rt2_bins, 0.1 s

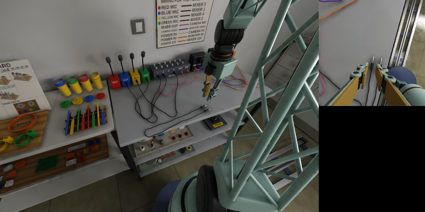R 457 -287 104, 1 -7 -100, -99 -10 -1, 25. Base. Head -22 47. Camera 54 180 607, 63 -25 -74, -37 -93 0

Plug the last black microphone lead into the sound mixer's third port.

0 128 129 122 128 128 128 219 128 128 128 128 128
